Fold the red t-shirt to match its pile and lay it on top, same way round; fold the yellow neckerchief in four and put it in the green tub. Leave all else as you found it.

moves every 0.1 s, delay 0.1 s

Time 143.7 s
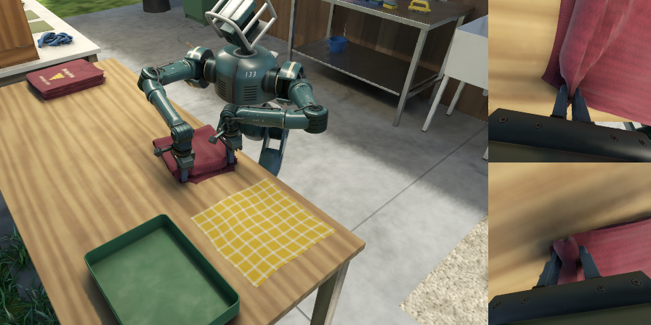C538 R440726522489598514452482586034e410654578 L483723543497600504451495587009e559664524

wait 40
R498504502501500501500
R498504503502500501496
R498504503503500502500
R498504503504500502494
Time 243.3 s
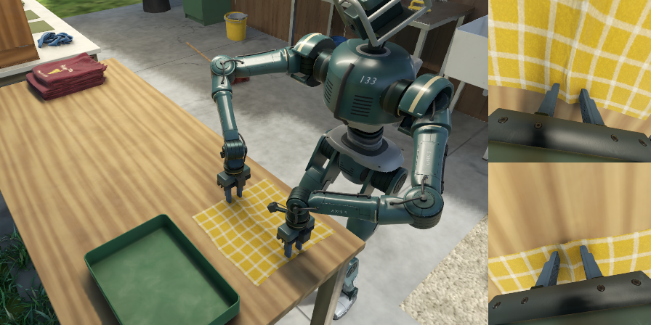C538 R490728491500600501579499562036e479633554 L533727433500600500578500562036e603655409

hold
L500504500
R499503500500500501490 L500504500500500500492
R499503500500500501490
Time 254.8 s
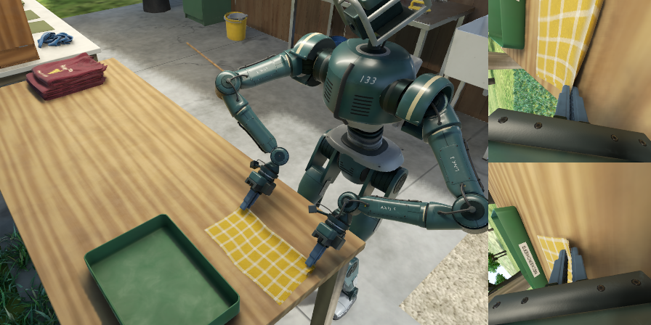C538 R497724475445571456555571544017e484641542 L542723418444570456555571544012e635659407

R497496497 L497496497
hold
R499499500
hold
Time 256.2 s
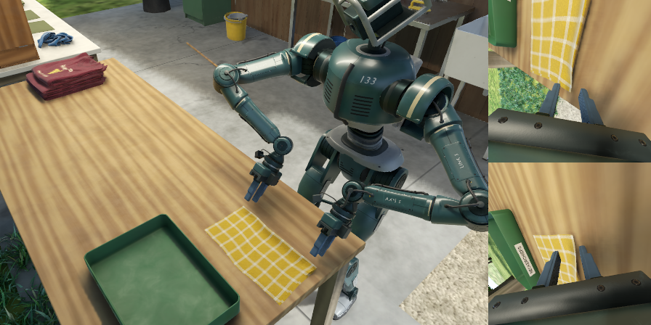C538 R504718481454582465564557551035e481632545 L549717425455582465564557551035e635653404

R503481507510500488500 L498482513510500488500
R501481507510500488505 L496482514510500488505
R501481506510500488500 L495482513509500488500
R500481505510500489504 L492482513509500489504
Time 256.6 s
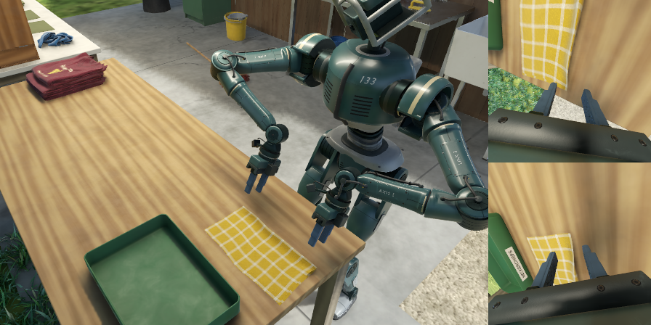C538 R505709484470592477572538558046e480623550 L548709430471593477573537558046e627649402

R497481503509500489500 L488481511509500489500
R492481500508501490505 L485482510509500490505
R488482497508501490500 L480482508508500490500
R486482496508500490503 L476482507508499491503
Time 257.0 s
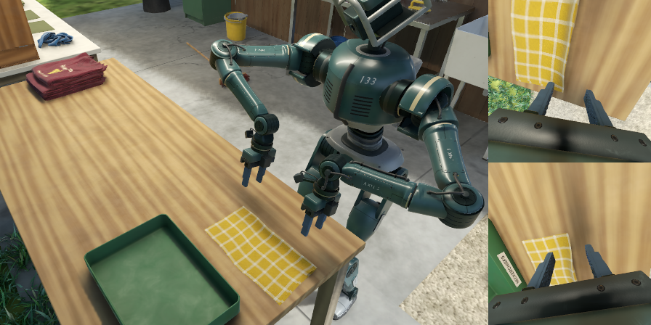C538 R503701484485598488577519561055e480617553 L543702435486598489577518561055e614647403

R485483494507500491500 L474483505507500492500
R486486494507500493500 L476485504506500493500
R489489495505500495500 L481489502504500494500
R491492496503500496500 L486492501503500496500
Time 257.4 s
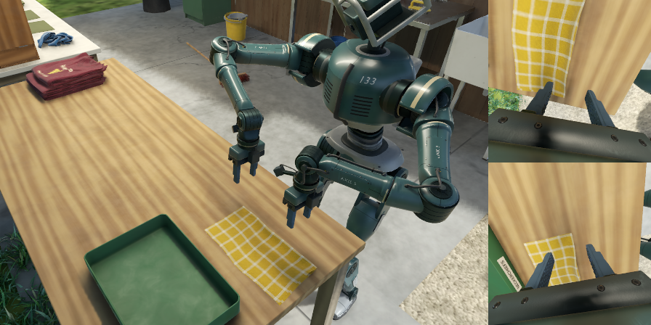C538 R497695482497600498578503562058e480616552 L533695437498600498578503562058e601644406

R495496498 L493496501
R499499499501500499503 L498498500501500500503
L500500500
hold
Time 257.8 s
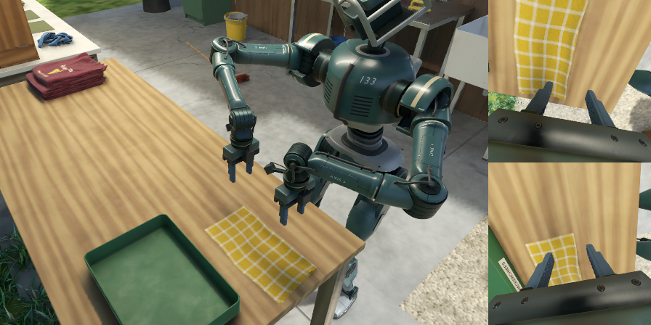C538 R496693481500600500578500562061e481616552 L530693437500600501578499562061e599644406

hold
hold
hold
B502498500
B509492500
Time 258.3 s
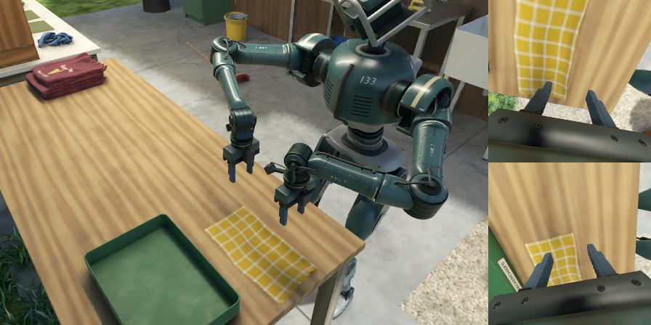C538 R496693481500600500578500562061e480616552 L530693437500600501578499562061e599644406

B518483500
B526476500
B530471499
B532470499
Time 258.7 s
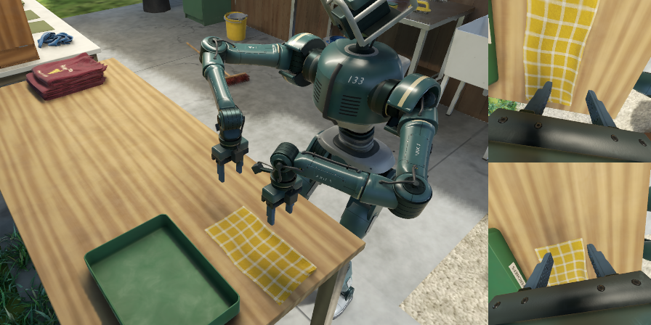C538 R482693482500600500578500562061e467616553 L517693438500600501578499562061e586644407

B529473500
B523479500
B514487500
hold
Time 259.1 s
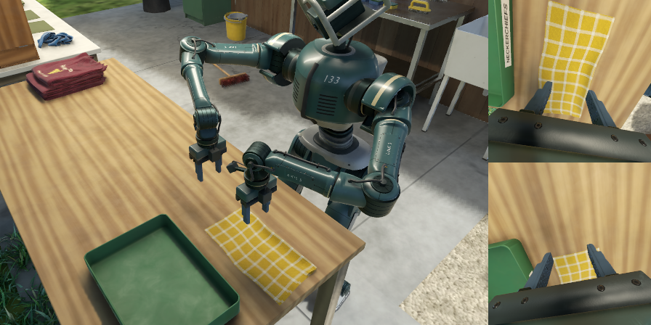C538 R468693483500600500579500562061e453616554 L503693440501600501578499562061e572644409

hold
hold
hold
hold
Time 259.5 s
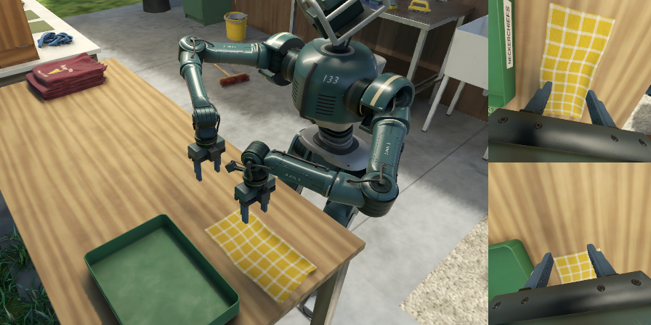C538 R469693483500600500579500562061e454616554 L503693440500600501578499562061e572644409

hold
R500500500
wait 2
R503500500499502500500 L499500499500502500500
R506500500499505500497 L497500497500505500497
R510500499498507499500 L495499495501508500500
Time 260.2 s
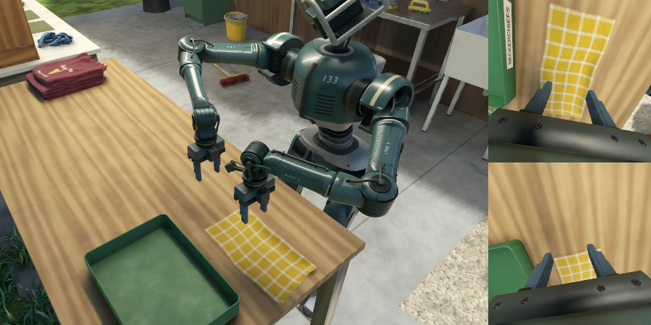C538 R469693484500600500580500560061e453616554 L503693439500600501580499560061e572644409

R513500498496510499500 L494499494501510501500
R517500497495512499500 L493499493501512501500
R519499497495514498500 L493499492502514500500
R520499496495515498500 L493499491502515500500
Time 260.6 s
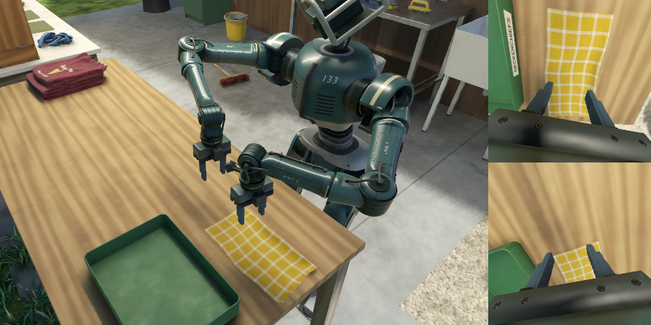C538 R475693483501600494588502547058e453616555 L500693437500600502588499547058e571643409

R519500496496515498500 L493500491502515501500
R519500494496514499500 L493499492501514501500
R519500493495514499497 L494499493501514501497
R519500492495514498500 L494499493501515501500
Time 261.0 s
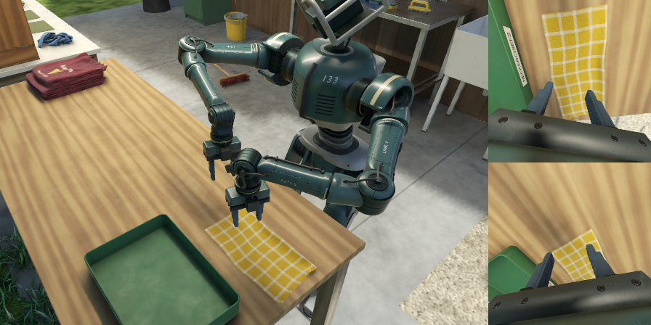C538 R483693480501599488596502527058e454616553 L497692433500600505596499527058e570643409

R517500491495515498500 L494499494502515501500
R516499490495515499500e503496490 L495499494502514500500
R516499489495514499500 L496499494501514500500
R515499487495514498500 L497499495501515501500
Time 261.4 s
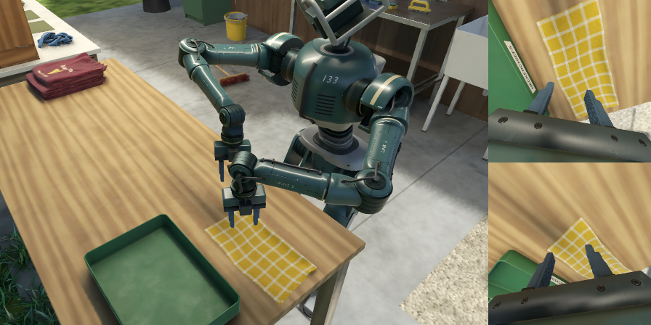C538 R490692476499598481600502506055e455615549 L495692431501600507600499506055e568642410

R514500486495515498500 L497499496501515501500
R513499485497515499500 L497499496501514500500
R513499485498515500500 L498499496501515500500
R513499484499515500500 L499499496500515500500
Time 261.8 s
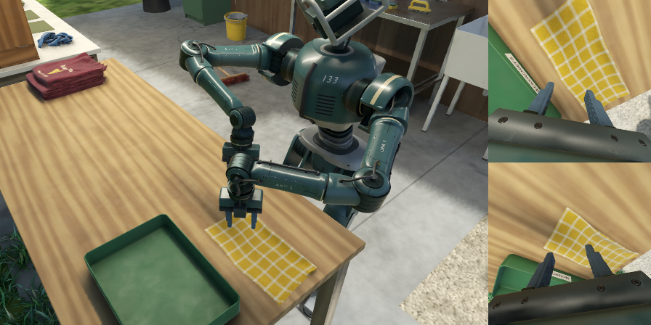C538 R496692470496597476599500485055e457616541 L494692429501600509599500485055e567642410

R513499484500516500500 L499499496500515500500
R513499483500516500500 L499499496500515500500
R514499482500515500500 L499499497500516500500
R515499482499515500500e516496475 L499499497500515500500
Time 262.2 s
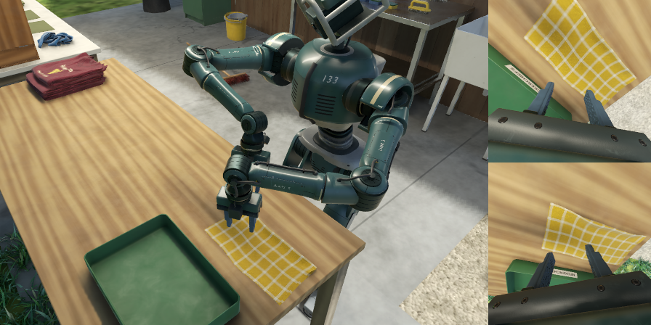C538 R502692463491597478593500462055e462616531 L493691427503600508593500463055e566641411

R515499482499515500500e517497475 L499499497500515500500e497494500
R516498481500515500500 L499498497500515500500
R516498480500515500500 L499498497500516500500
R516498480500516500500 L500499497500515500500
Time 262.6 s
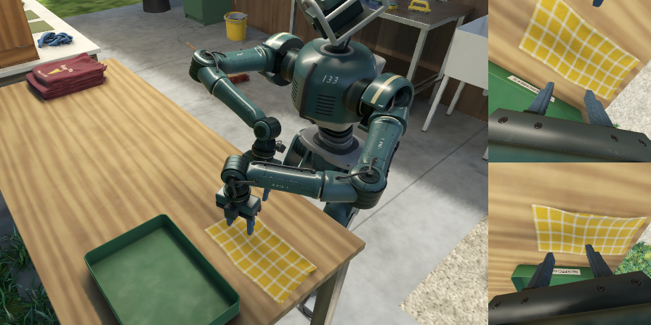C538 R508691455486597481582500443055e470616520 L493691426505600507582500443055e565639411

R516499481499515500500 L500499497500515500500
R516499482499514500500 L500499498500514500500
R513499484500512500500 L500499499500512500500
R510499487500509500500 L500499499500509500500
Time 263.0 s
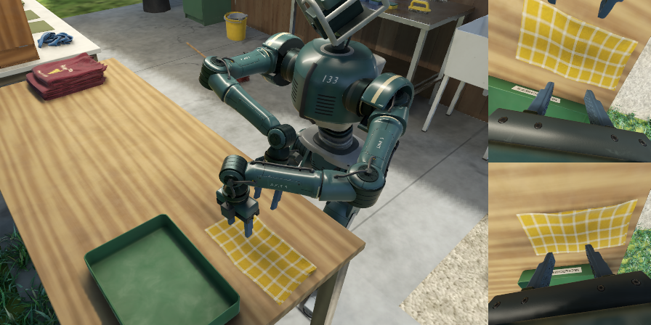C538 R515691447482597484568500427055e478617511 L493690425506600506568500427055e564639411

R507499491500506500500 L501499499500506500500
hold
R501500499 L500500500
R500500500
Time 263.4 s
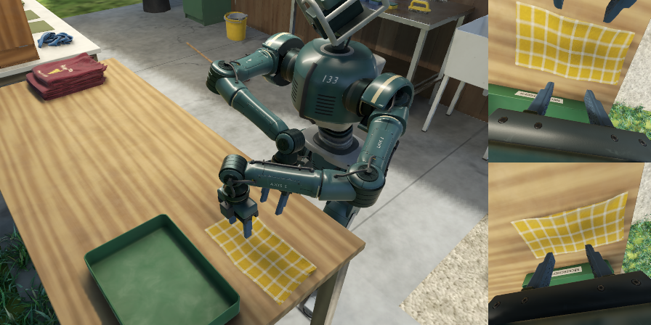C538 R517691444481597486562500422055e481618508 L493690425507600506562500422055e564638411

hold
hold
R500504500e500503500 L500504500e500503500
R500510500e500509500 L500510500e500509500
R500518500e500516500 L500518500e500516500
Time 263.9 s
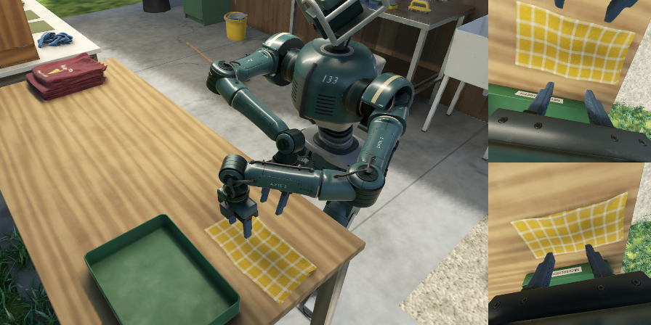C538 R517692444481597485562500422055e481619508 L493691425507600506562500422055e564640411

R500524500e500521500 L500524500e500521500
R500525500e500524500 L500526500e500523500
R500524500e500524500 L500524500e500524500
R500523499e499523500 L500522500e500523500
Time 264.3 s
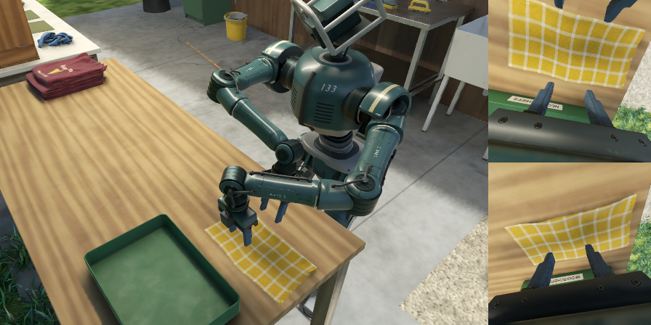C538 R517702444481597485562500422055e481629508 L493701425507600506562500422055e564650411

R500520500e500520500 L500520500e500520500
R500519500e500519501 L500519500e500519500
R500520500e499521501 L500521500e500521500
R500520500e499520500 L500520500e500521500
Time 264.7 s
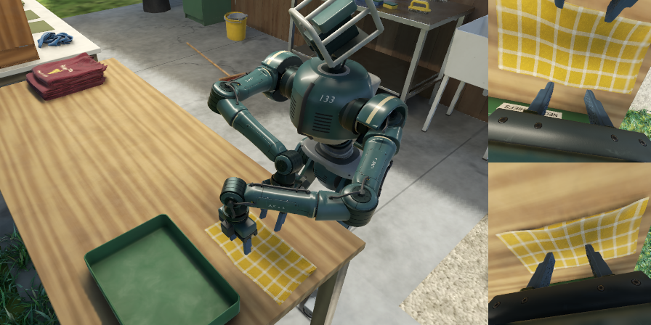C538 R517711444481597485562500422055e481638508 L493710425507600506562500422055e564658411

R500518500e500518500 L500518500e500519500
R500519500e500518500 L500518500e500519500
R500519500e500519500 L500519500e500519500
R500515500e499517501 L500516500e500517500
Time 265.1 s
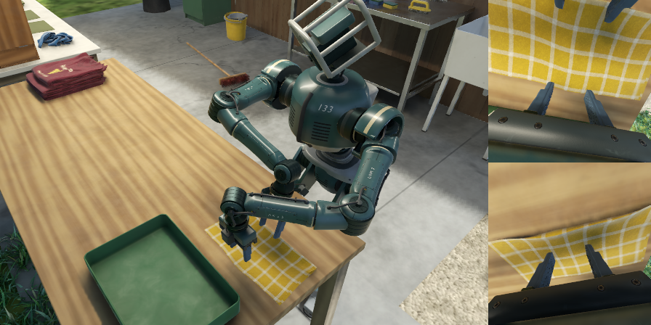C538 R517719444481597485562500422055e481646508 L493718425507600506562500422055e564667411

R500508500e499511501 L500508500e499511499
hold
hold
hold
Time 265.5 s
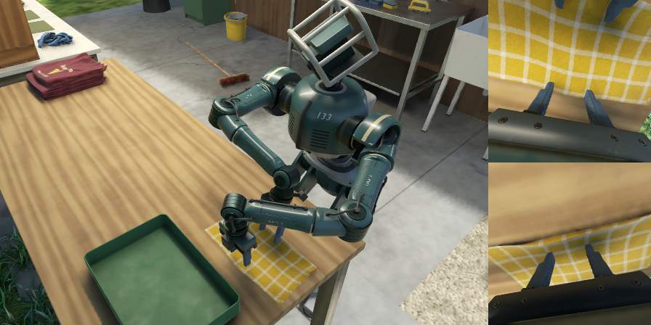C538 R517722444481597485562500422055e481649508 L493721425507600506562500422055e564669411

R500501500
hold
R500504500 L501505501
R501510500499500500500 L501510501
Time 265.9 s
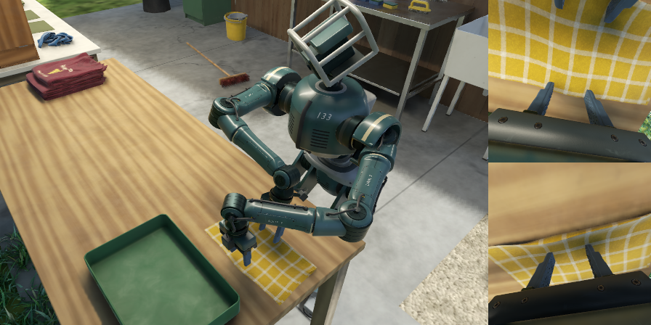C538 R517722444481597485562500422055e481649508 L493721425507600506562500422055e564670411

R501513500 L501514501500501499500
R501513500 L501514501
R501510500 L501511501
R500506500500500500497 L501506500
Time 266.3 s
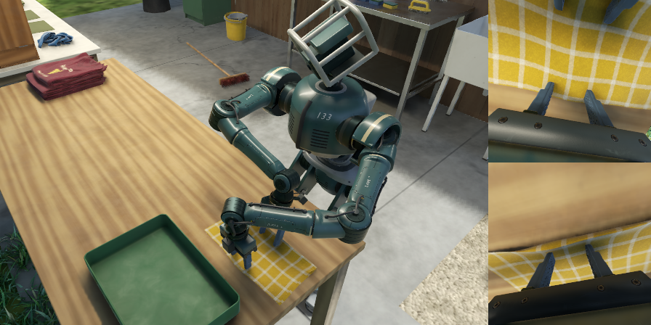C538 R518727444481597485562500422055e481652508 L493727425507600506562500421055e564672412

R499504500500500500496 L501505500500500500497
R499504500
R499504500501500500503 L501504499
hold
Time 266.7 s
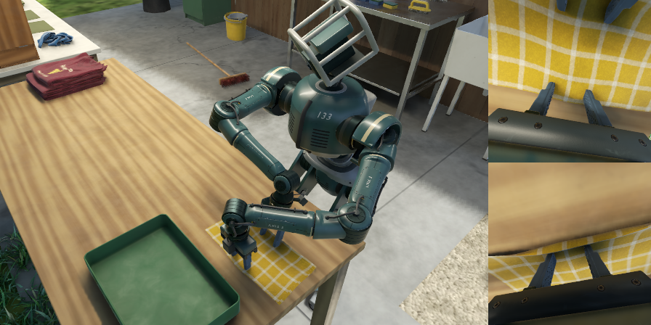C538 R518727444481597484562499422051e481652508 L493727425506600506562501421052e565672411

R499503500
hold
L501503499499499499503
hold
L501504499500500499500
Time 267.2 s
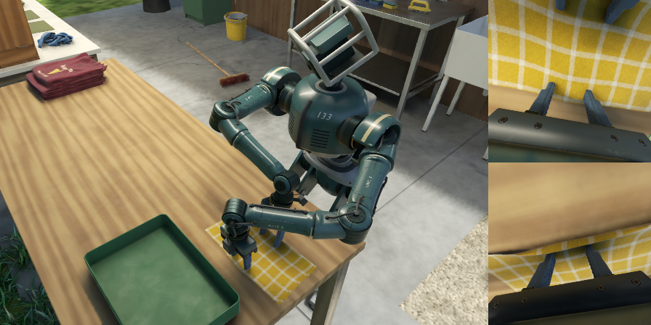C538 R518727444481597484562499422054e481652508 L493727425506600505562500422055e565672411

L500504500500500499497
hold
hold
hold
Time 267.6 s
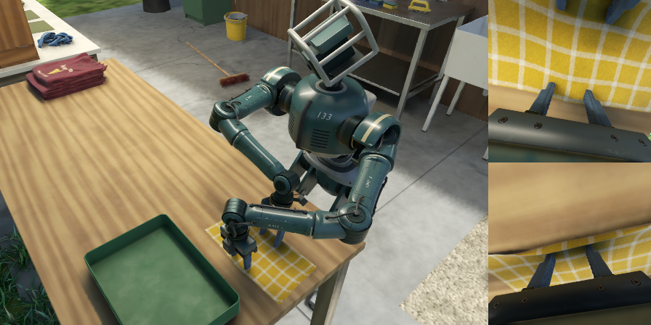C538 R518727444481597484562499422054e481652508 L493727425506600506562500422052e564672411

hold
R499503500500500500490 L501504499500500499493
R499503500500500500490
L501503499
hold
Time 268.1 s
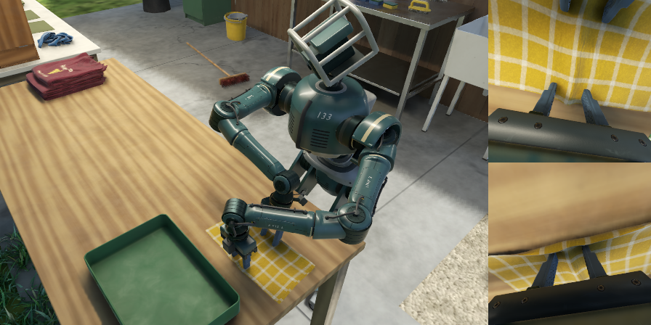C538 R518727444481597484562499422044e481652508 L493727425506600506562501422045e564672411

R500503500501500500493 L501504499499500499492
hold
hold
L501503499500500499500
R499504500500500500492 L501504499500500499492
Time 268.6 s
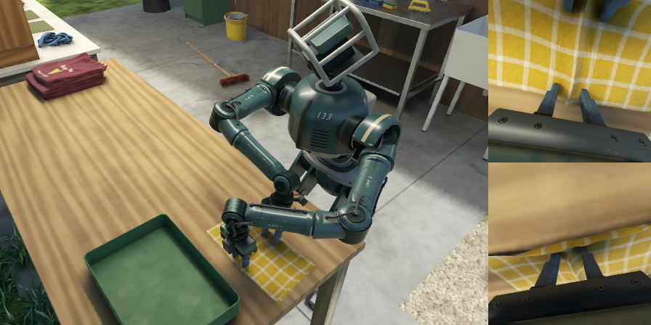C538 R518727444481597485562499422037e481652508 L493727425506600505562500422038e564672411

hold
R499503501
hold
R499503500501500500491 L501503499500500499491
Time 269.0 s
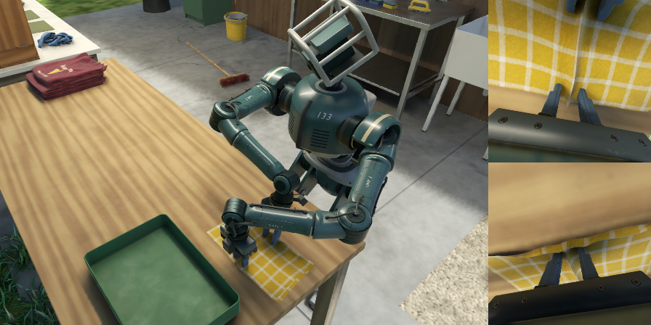C538 R518727444481597484562499422030e481652508 L493727425506600505562500421030e564672411

hold
L501504499
hold
R499504500500500501492 L501503499500500499492
hold
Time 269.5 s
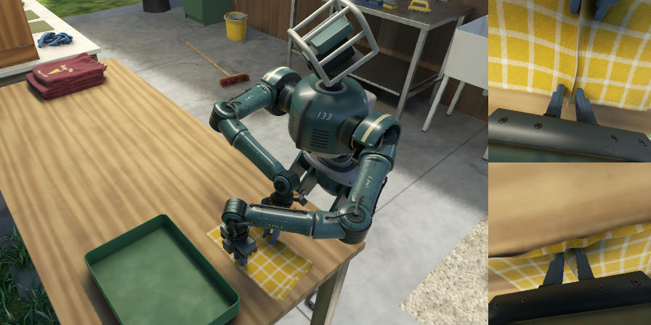C538 R518727444481597484562499422017e481652508 L493727425506600506562500421017e564672411

R499503501 L501504499
hold
R499503501501500500493 L501504499499499499493
R499504501501500500493 L501504499500499499493
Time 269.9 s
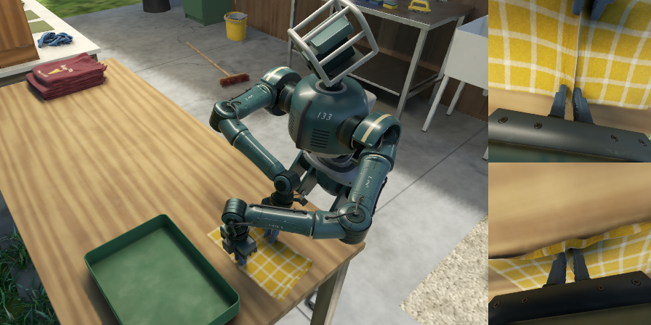C538 R518727444481597484562500422009e481652508 L493727425507600506562500421009e564672412

R500504500 L501504500500500500500
R500503500500500500495
L500503500500500499495
hold
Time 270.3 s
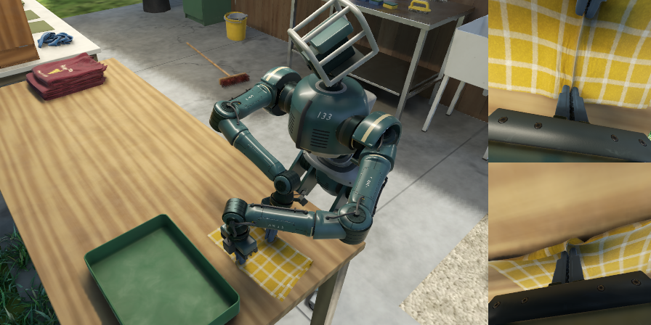C538 R518727444480597484562500422002e481652508 L493727425506600505562500422002e565672411

hold
L501504500
hold
hold
L500503500
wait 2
R500501500 L500501501
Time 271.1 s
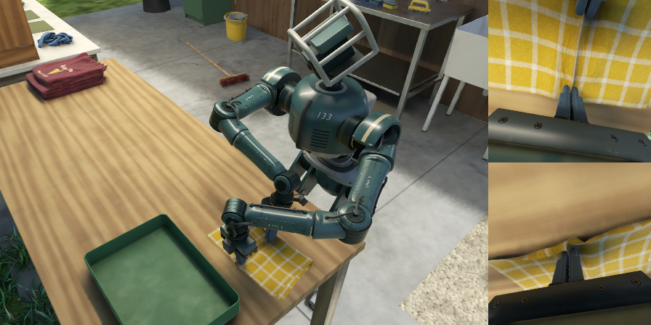C538 R518727444480597484562500422002e481652508 L493727425507600505562500422002e564672411

R500499500 L500498501
R500494500 L500494500
R500489500 L500489500
R500486500 L500485500
R500485500501500499500 L500484500
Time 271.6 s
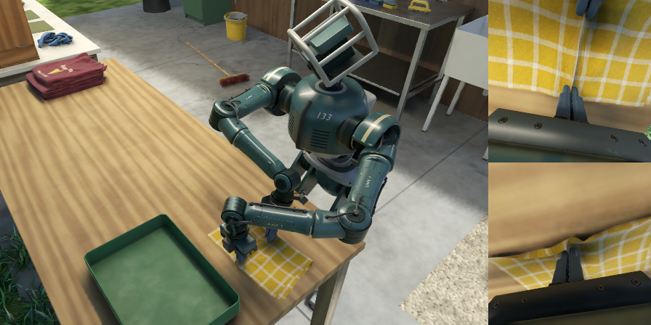C538 R518724444481597484562500422002e481650508 L493724425507600505562500422002e564671411

R500484500 L500484500
R499484500 L500484500
R500484500 L500484500
R500484500 L500484500
